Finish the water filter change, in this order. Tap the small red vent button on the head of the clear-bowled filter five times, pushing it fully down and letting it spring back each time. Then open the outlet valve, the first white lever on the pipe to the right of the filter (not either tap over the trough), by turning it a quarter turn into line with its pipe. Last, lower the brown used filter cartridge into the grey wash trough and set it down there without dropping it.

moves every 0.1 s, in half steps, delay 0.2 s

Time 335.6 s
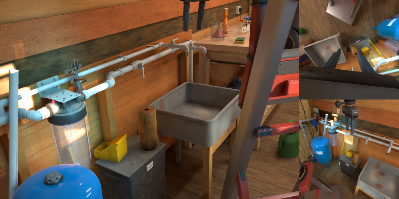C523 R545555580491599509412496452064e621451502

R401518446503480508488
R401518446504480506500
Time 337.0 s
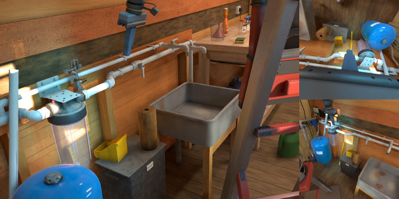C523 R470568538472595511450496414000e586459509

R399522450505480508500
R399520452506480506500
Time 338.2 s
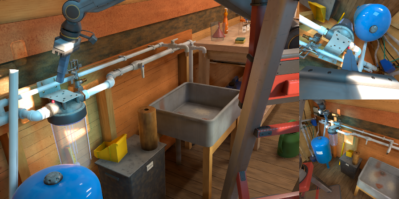C523 R407583508460592508481500402000e539493502

R486504495
hold
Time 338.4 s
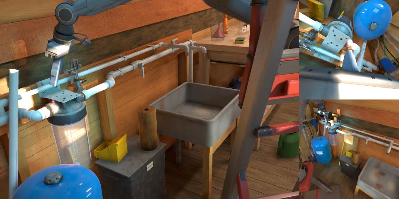C523 R402584506460591508481500402000e535500501

hold
R500500502
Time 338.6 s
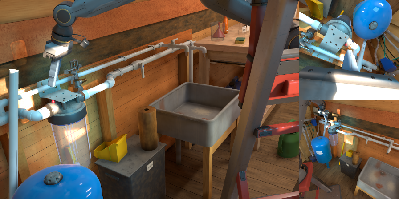C523 R401584506460591508481500402000e533502500

R494510506
R487522511
R481534519
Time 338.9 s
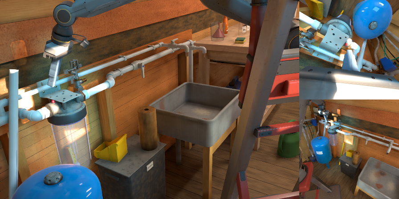C523 R401584506460591508481500402000e533501501

R479540523
R483544521
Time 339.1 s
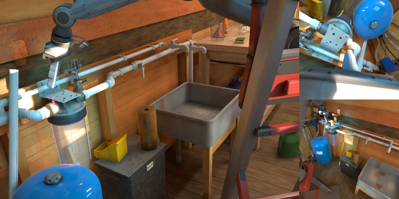C523 R400587507460591508481500402000e532504501

R487540513
R494528506
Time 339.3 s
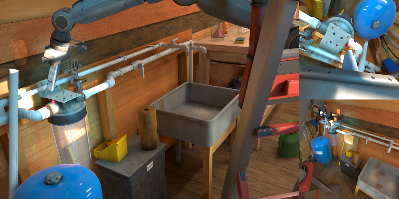C523 R397591509460591508481500402000e530508502

R498524502
R500516502
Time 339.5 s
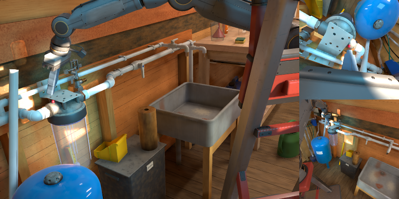C523 R396595511460591508481500402000e528511503

R500514500
R500512500
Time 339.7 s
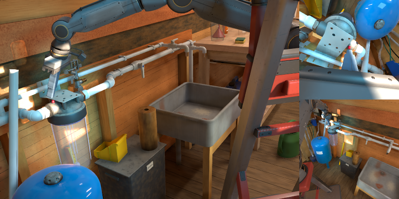C523 R396598511460591508481500402000e527513503

R500512500
R500512500
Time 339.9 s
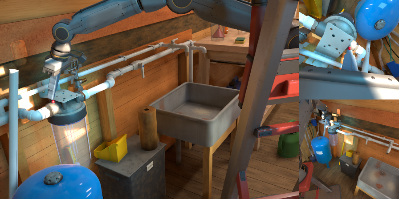C523 R396599511460591508481500402000e527513503

R502510500
R502510500
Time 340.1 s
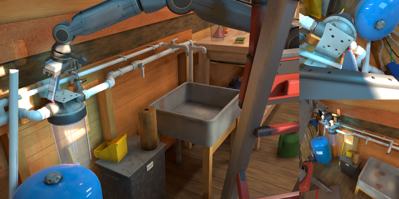C523 R395601511460591508481500402000e527514503

hold
hold
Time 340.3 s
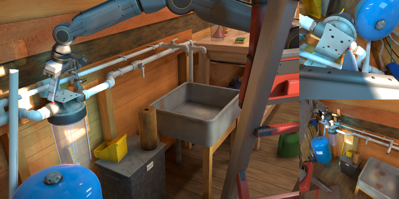C523 R395601511459591508481500402000e527514503

R500510500
R500512500
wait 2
R500498500
R500486500
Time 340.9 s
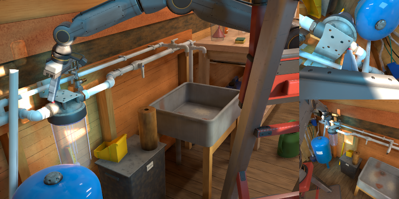C523 R395602511459591508481500402000e527514503

hold
R500500500
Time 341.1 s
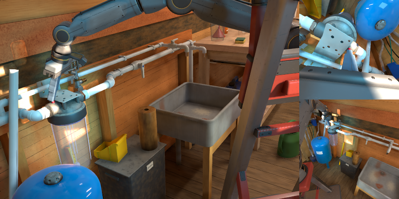C523 R395601511460591508481500402000e527514503

R500510500
R500510500
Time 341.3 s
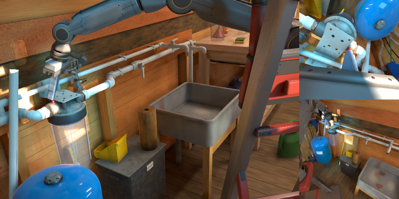C523 R395600511460591508481500402000e527513503

R502512500
hold
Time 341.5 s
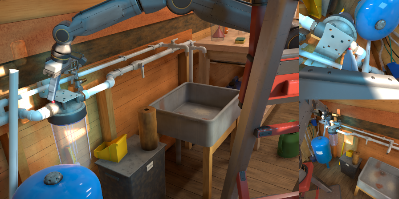C523 R395601511460591508481500402000e527514503

R500496500
R500486500
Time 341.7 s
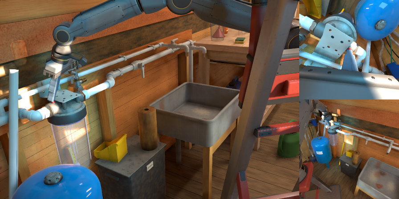C523 R396602511459591508481500402000e527514503

hold
R500502500
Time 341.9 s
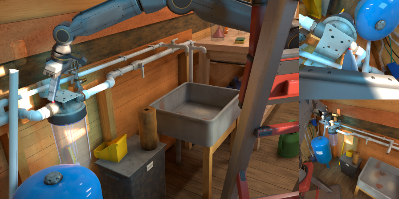C523 R396601511460591508481500402000e527514503

R500510500
R500510500
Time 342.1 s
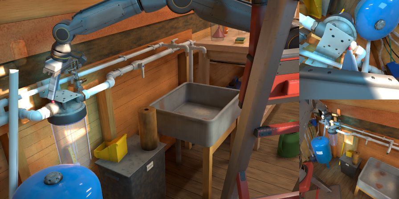C523 R396600511460591508481500402000e527513503

R500510500
R500510500
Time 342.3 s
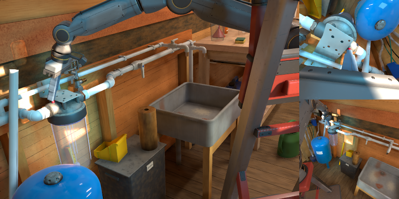C523 R396601511460591508481500402000e527514503

R500496500
R500486500
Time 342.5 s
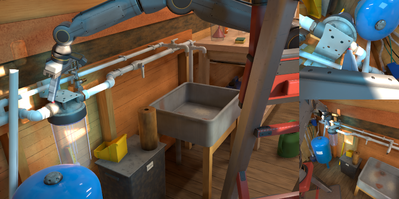C523 R396602511460591508481500402000e527514503

hold
R500502500
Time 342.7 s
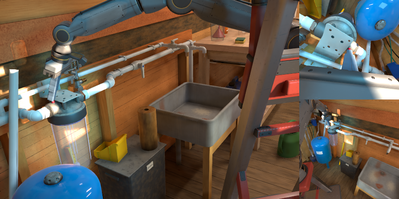C523 R396601511460591508481500402000e527514503

R500508500
R500510500
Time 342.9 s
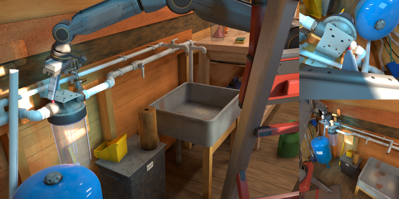C523 R396600511460591508481500402000e527513503

R500510500
R500512500
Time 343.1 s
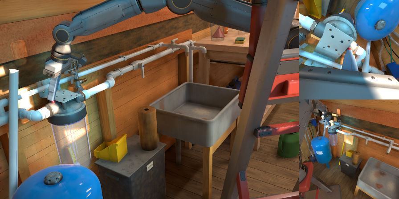C523 R396601511460591508481500402000e527514503

R500496500
R500486500
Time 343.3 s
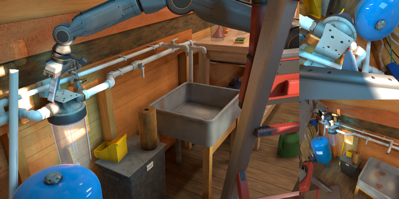C523 R395602511460591508481500402000e527514503

hold
R500502500
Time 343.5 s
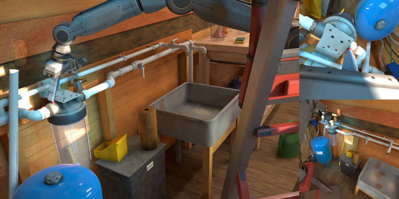C523 R396601511460591508481500402000e527514503

R500508500
R500510500
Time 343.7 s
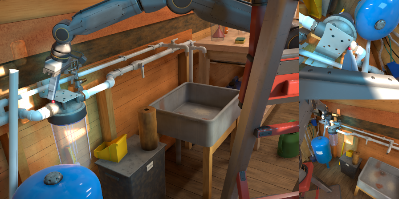C523 R395600511460591508481500402000e527513503

R500510500
R500510500
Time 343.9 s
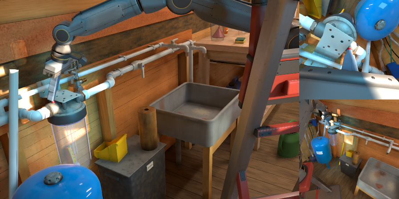C523 R395601511460591508481500402000e527514503

R500494500
R500480500
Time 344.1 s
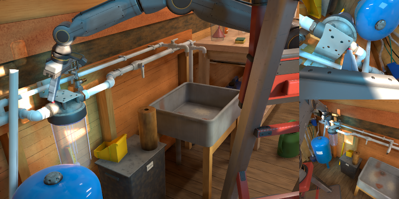C523 R395602511460591508481500402000e527514503

R500480500
hold
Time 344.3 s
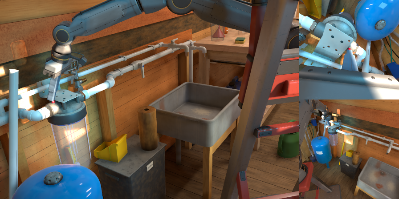C523 R396600511460591508481500402000e527514503

hold
hold
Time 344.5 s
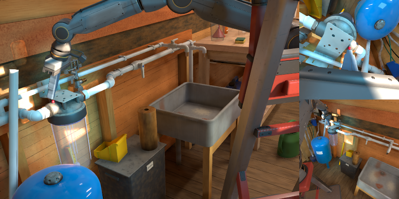C523 R396599511460591508481500402000e527513503

R512474501
R530448504
R557436518500502496500
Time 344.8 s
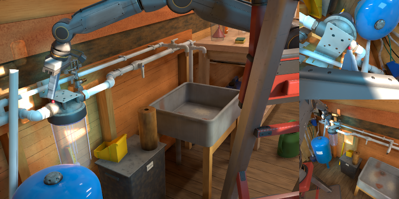C523 R395599511460591508481500402000e527513503

R582450531500504492500
R595466548499506490500
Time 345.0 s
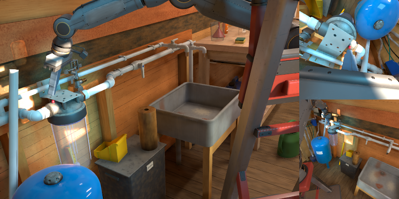C523 R398593511459591508481500402000e530507503

R596484562499508490510
R588500574500508494507
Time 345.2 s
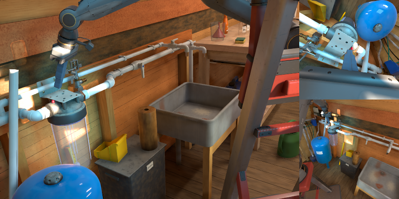C523 R407588515462592508480501402000e536497504

R583500579502510496509
R579502585502510500500
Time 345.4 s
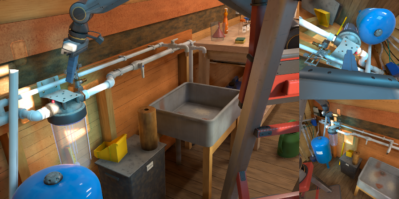C523 R417586521465593509477501403000e542489507

R575504589502510502511
R572504591504512506500
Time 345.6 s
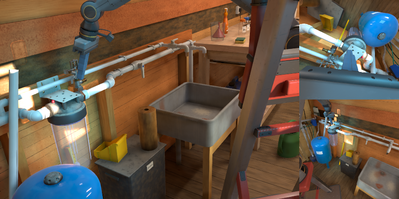C523 R426586530466593511474502403000e548483510

R568504590505512508511
R568504590505510510500
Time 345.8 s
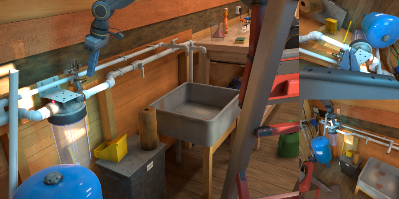C523 R434586539465593512471502404004e554478513

R568508594507510512504
R564512594507510514500
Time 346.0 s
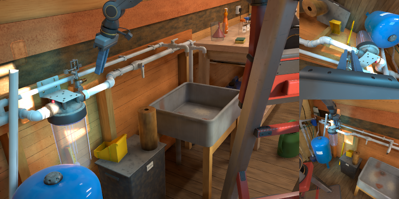C523 R442587549462591515466502406015e559474516

R562516592509510517504
R562522596511510519500
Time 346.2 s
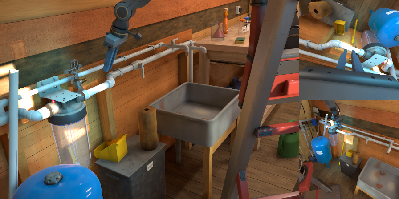C523 R449588559459589519463502407019e565471519

R560524592511508519504
R556530594511508521500
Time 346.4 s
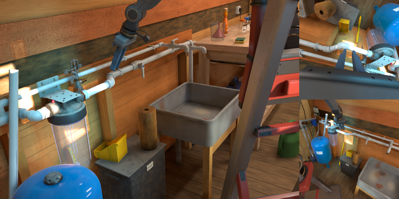C523 R456590569454586523460502409023e569469522

R556534594513508523505
R554538594513508523500
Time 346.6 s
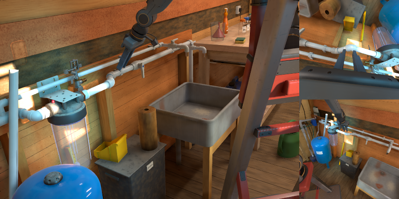C523 R462592579449581527457503410027e572468525

R554538596514506525504
R554542596516506527500
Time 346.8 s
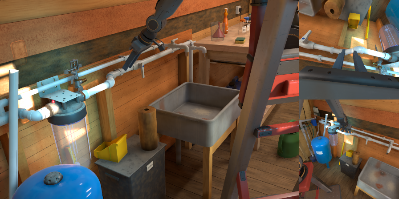C523 R468596589443575532454503411032e573468529

R552544591516508529504
R548546591518508531500
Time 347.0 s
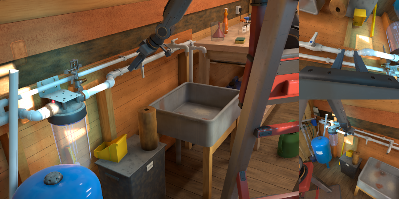C523 R473600599437568537452503412036e573471535

R547546587518506533504
R543544581520506535500
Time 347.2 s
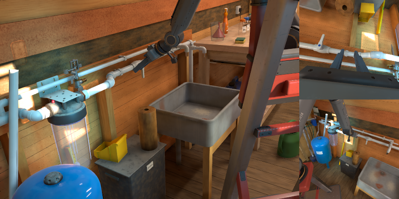C523 R479605609431559542450502414040e572475543

R541542577520506535503
R536538570522506535500
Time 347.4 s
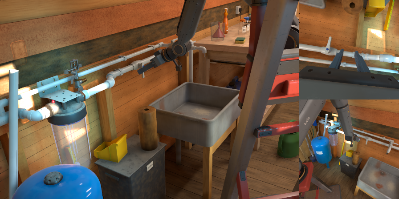C523 R484610618426548547448501415044e570482553

R532532562522506533500
R527528550520504529500
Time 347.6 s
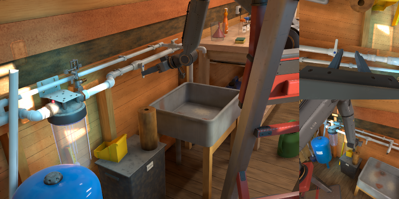C523 R489615626421535551446500416047e568492563

R524522540518502527503
R516516529515502521500
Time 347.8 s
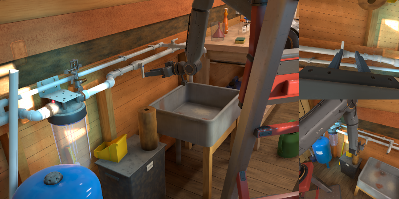C523 R492619633419521555444500417047e567503572

R511510519511502515500
R505504510
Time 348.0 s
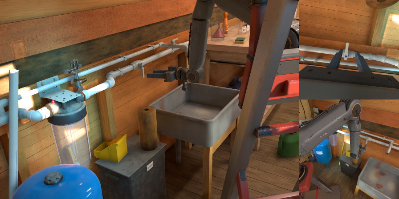C523 R495622638418509556444500417050e567513579

R502502504502500504500
hold
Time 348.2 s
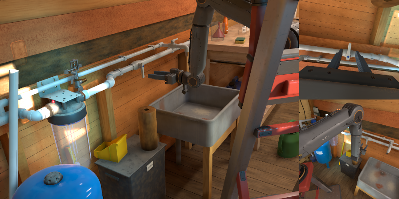C523 R496623640418502557443500418050e567519582

hold
R486500505
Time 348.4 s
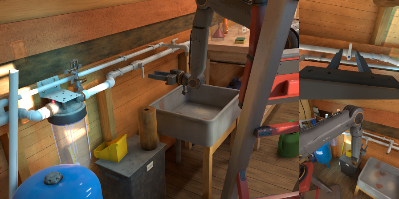C523 R496623641418500557443500418050e567520582

R473504512500500500497
R459506521
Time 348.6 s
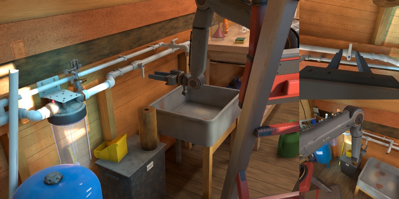C523 R496623641418500557443500418050e567521582

R452508527
R454506527
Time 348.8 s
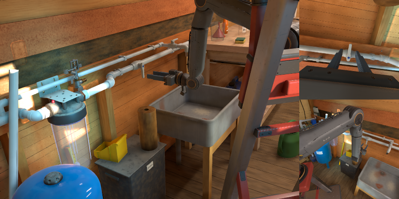C523 R493623642418500557443500418050e566522582

R462504524
R471500518500500498495
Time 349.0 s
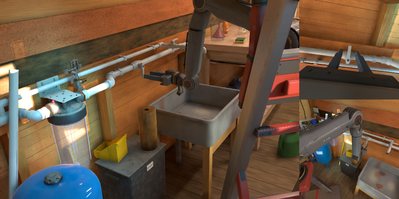C523 R488624645418499557443500418050e564524581

R481500513
R492500507
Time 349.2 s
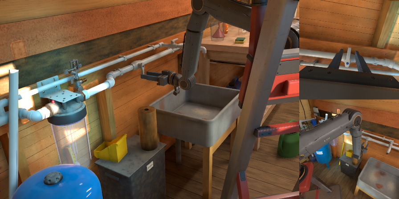C523 R484625647418499557443500418047e562525581

hold
R500500500
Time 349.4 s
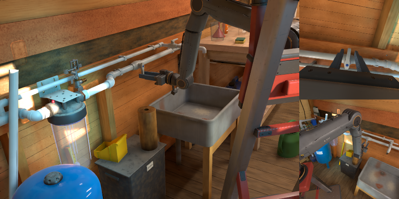C523 R481624649418500557443500418042e562526581

R500500500500500500460
R500500500500500500460
